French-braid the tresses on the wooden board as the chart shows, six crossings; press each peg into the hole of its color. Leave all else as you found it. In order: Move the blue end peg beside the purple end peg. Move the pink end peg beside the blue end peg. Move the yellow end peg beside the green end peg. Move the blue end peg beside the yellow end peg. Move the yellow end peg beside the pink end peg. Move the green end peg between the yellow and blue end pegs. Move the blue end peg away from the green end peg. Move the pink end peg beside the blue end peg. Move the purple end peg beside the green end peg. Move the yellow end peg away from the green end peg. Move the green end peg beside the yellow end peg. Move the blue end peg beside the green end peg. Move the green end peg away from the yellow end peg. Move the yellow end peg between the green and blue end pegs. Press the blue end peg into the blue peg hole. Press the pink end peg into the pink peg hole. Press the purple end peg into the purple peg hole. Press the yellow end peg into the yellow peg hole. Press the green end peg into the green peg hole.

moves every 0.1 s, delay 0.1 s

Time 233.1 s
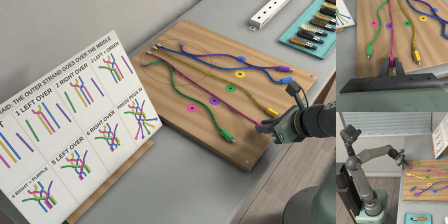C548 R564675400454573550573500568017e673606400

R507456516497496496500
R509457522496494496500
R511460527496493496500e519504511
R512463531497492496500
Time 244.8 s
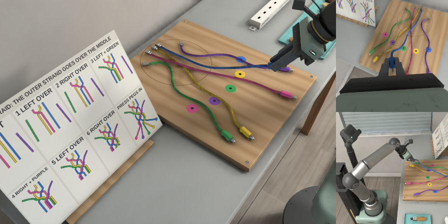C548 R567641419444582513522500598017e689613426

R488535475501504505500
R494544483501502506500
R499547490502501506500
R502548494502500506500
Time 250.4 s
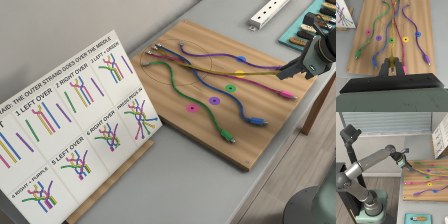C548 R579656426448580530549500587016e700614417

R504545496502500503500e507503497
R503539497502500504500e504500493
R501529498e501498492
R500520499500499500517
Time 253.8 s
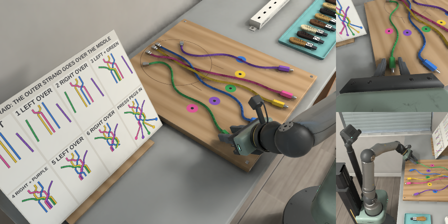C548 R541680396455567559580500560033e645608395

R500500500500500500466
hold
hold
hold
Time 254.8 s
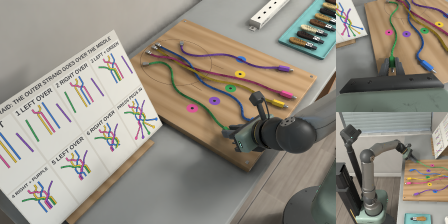C548 R542675396456569558580500560017e647608395

R515456508495496496500
R519459513496495496500
R523462518496494496500
R525466523496493496500e535499510
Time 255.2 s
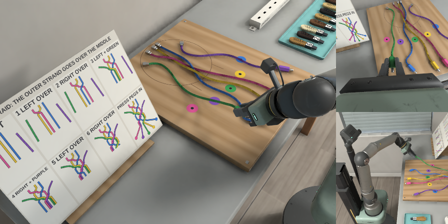C548 R548657399457575551576500565017e659606398

R525471529497492497500
R524479532498491497500
R526495532498490498500
R527512528499491499500
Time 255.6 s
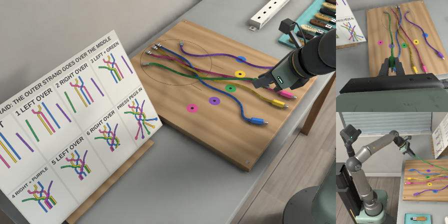C548 R559644411455579542568499574017e675607402

R524529518501494501500
R518541507502496502500e525507509
R512546500502498503500e517505508
R508547497502500503500e509503502
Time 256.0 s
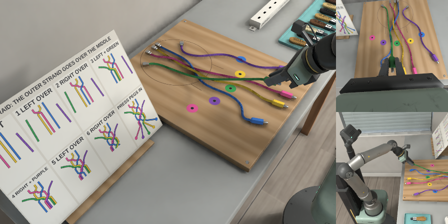C548 R570655419450578537559500581017e689609406

R505545496503500503500e503501500
R502540497503500503500e498499501
R501530498501500502500e496498500
R501519499500499501517e496499499
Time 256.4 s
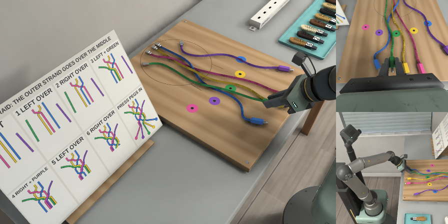C548 R572675418446574540559499581017e691610406

R501509500
R500503500500500500500
hold
hold
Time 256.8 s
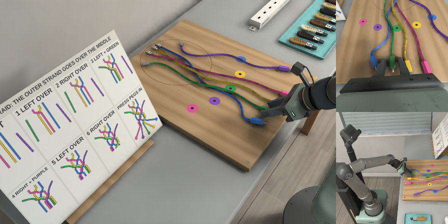C548 R572680418445573540559500581034e690610406

hold
R500491499
R499482498500499500500
R496481495500495500500
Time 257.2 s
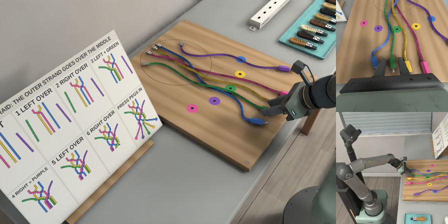C548 R572678418445573540559500581034e690610406

R492485490500490501500
R489489485500485501500
R488493481501481502500
R488495482501481502500
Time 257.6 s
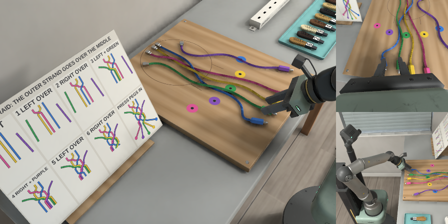C548 R568672413438573529543500590034e692610409

R491497485500485501500
R494498492500491501500
R498499497
hold
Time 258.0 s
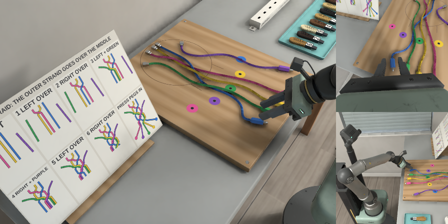C548 R565670407432571518525500597034e692611413

hold
R497512501
R494524502
R495525501499500499500e489497497
R499518500e493498499
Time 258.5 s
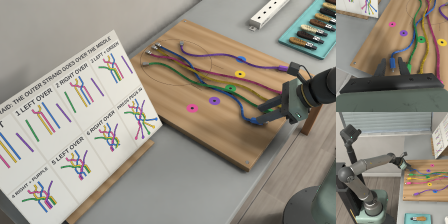C548 R564676408432571518525500597034e690610411

R501510500
hold
hold
R500500500500500500466
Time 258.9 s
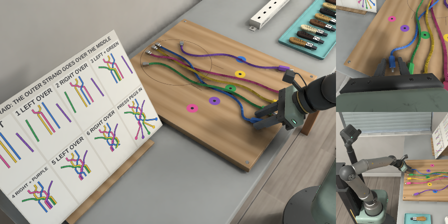C548 R563681408433572517525501597034e688609411

hold
hold
hold
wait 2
R499488499
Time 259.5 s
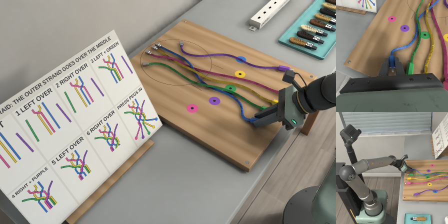C548 R563681408433572517525501597017e688609411

R497476498501500499500
R493465496500502498500
R488459494499505497500
R482459491499507497500
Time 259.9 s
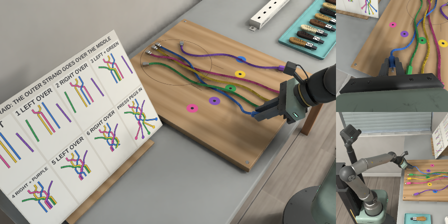C548 R562671407434573518526500596017e688610412

R476462488500510497500
R470466486500512498500
R466472485500514499500
R463481484500516500500
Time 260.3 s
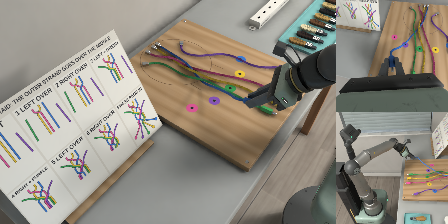C548 R552654402441576526540499592017e675607406

R462492483500516501500
R470513483502513503500
R480532484503509505500
R489543489504504506500
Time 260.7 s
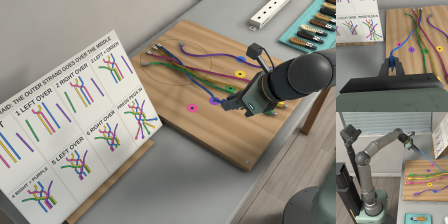C548 R536652395448575540560499580017e654607397

R496546495504501505500
R501544497503500505500
R502539498503500504500
R502530499
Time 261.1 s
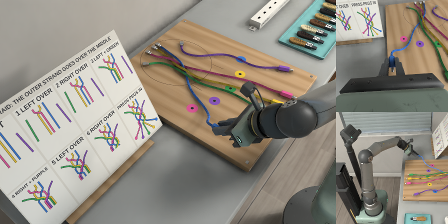C548 R534671392444568546564500577017e649607395

R501520500500500500517
R500509500
hold
R500500500
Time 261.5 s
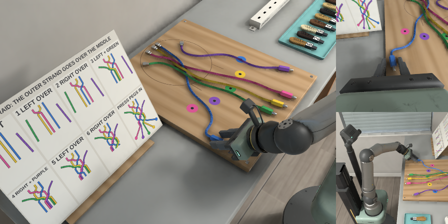C548 R534680391443567548564500577033e646608394

hold
hold
R501488501
R505477503
R518479512499498500500
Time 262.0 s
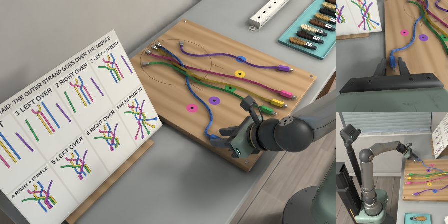C548 R534677392443567547563500577034e647608394

R531488523499497498500
R538493529499497497500
R540498529498497497500e545500523
R541499531498497498500e546503525
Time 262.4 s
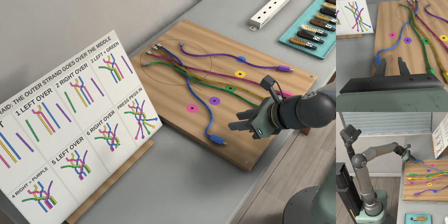C548 R546672400442569544560499580034e663606400

R540500530498496498500e547506524
R541499530498497497500e546509523
R541499531498497497500e546513523
R541499530499497497500e546517523
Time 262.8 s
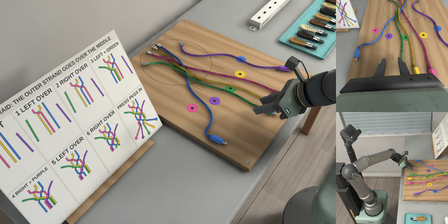C548 R567671415442572538555500583034e684609411

R540499530499497497500e545520524
R539500529498497497500e543523523
R536500527498497497500e539524521
R529499521e529520516
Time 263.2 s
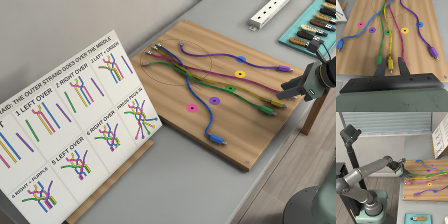C548 R582671426443575534551500586034e705618422

R519500514500499498500e519514510
R509500507
hold
hold
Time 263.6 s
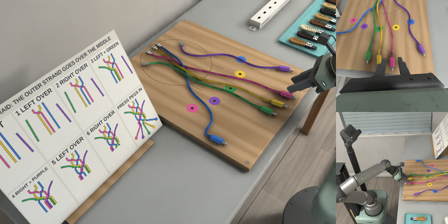C548 R592671433444577532549500587034e714625427

hold
R497511501499501500500
R494522502
R495523501
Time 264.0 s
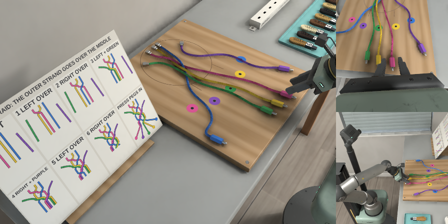C548 R591674433445577532550500587034e713624426

R498518500
R500510500
hold
hold
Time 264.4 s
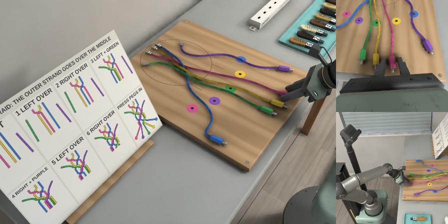C548 R590681434445577532550500587034e711622424

R500500500500500500466
hold
hold
hold
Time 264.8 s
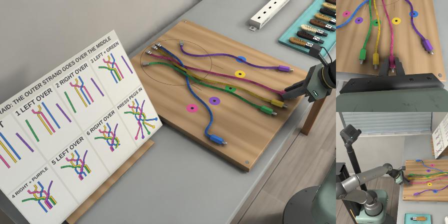C548 R590681434445577532550500587017e711622424

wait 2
R499488499500501499500e498500504
R497476497499502499500e495498505
R492466493499503498500e489493500
R487460488499505498500e481488494
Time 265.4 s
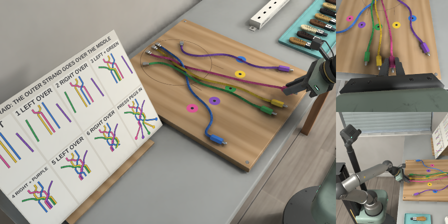C548 R589674433446578532552501585016e711622425

R482461482499507498500e473484488
R477465477499508499500e467481482
R473470474500510499500e462480478
R471473473500511500500e459482477
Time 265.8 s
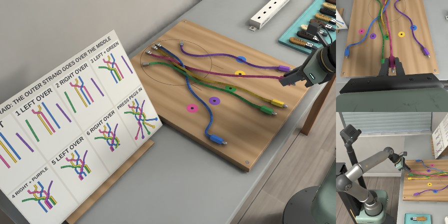C548 R580657424452580537561500579016e699615420

R469477471500511500500e457484476
R468481470500512500500e454487475
R466485470501513501500e451490475
R465489470501513501500
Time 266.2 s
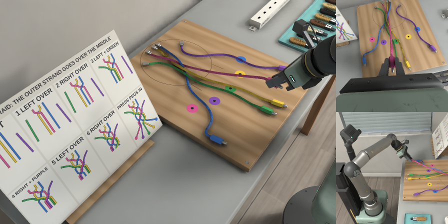C548 R566647411461580545575500566017e679608409

R466500469502512502500
R470512470503511503500
R477525473504509503500
R485536478505507503500
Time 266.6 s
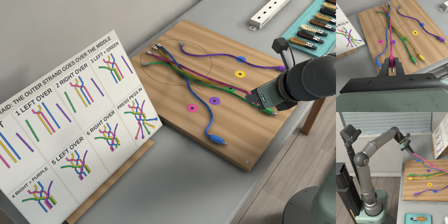C548 R552649398467577555586500551017e658606399

R493543485506504503500
R498546491506501503500
R501544495505500504500
R503539498505500503500
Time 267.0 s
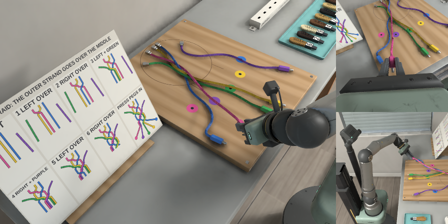C548 R549669392467570563588500547017e649608393

R503529499
R501519499500499500517
R500510500
R500503500500500500500
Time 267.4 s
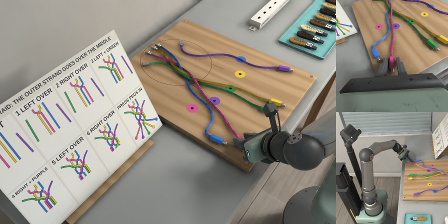C548 R550680392465567565588500547034e646608391

R500500500
hold
hold
R501489501
R502479504500499500500
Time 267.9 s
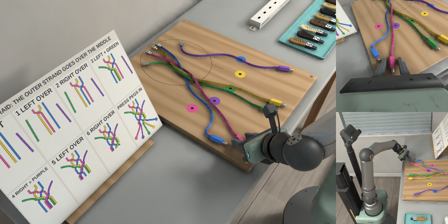C548 R550680392465567565588500547034e646608391

R510480516500495500500
R518486529499491499500
R523492537499489499500
R524498538499488499500
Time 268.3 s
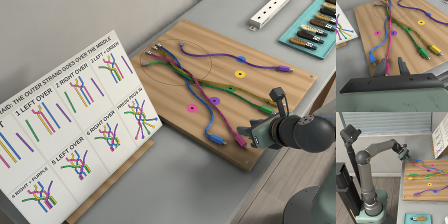C548 R554672399461568562585500553034e656606397

R525499539499488499500e548503527
R526499539499488498500e548506528
R525499539499488498500e547510526
R525499539499488499500e546513525
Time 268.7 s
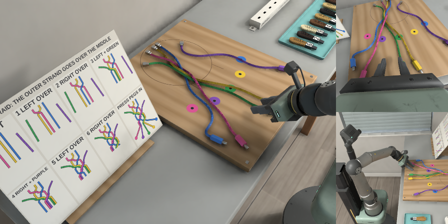C548 R564672414452569554575500567034e678607409

R525499539499488499500e546516525
R526499539500488499500e543520526
R526499538500488499500e541524529
R525499538499488499500e539527532
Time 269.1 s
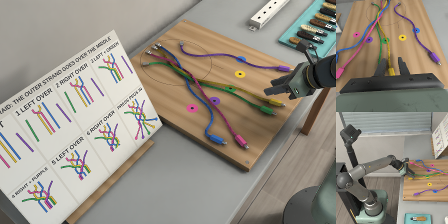C548 R577671433443571542558499581034e699615420

R525499539499488498500e536531533
R526500539499488498500e533535534
R525499537499489499500e530537534
R522499534500490499500e524536530
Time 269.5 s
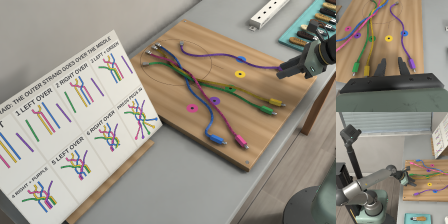C548 R588671450438573529542500591034e715629435

R517500526500492499500e516528522
R512500517500495499500e510519514
R506499508500497499500e504509507
hold
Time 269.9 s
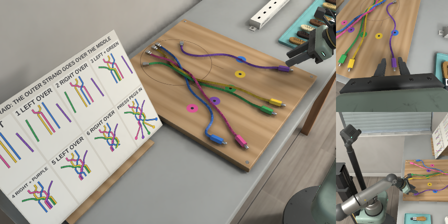C548 R596671462435573520530500595034e724642446

hold
hold
R496512501
R492523502501501500500
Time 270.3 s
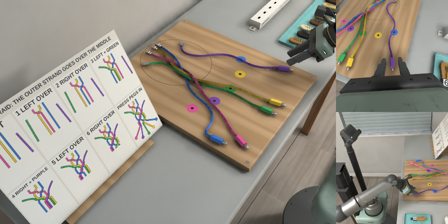C548 R597671462435574519529500596034e724642446

R494523501e497497499
R499518500e501501501
R500510500
R500503500
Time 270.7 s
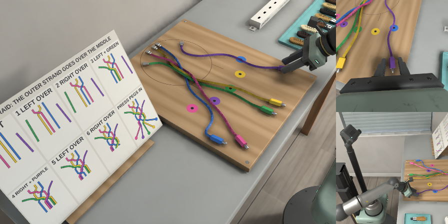C548 R594680463436574521530499595034e723641446

hold
R500500500500500500466
hold
hold
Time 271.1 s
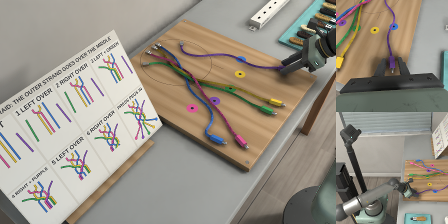C548 R594681463436574521530499595032e723641446

hold
hold
hold
R501488498499500500500
R501474495498501499500
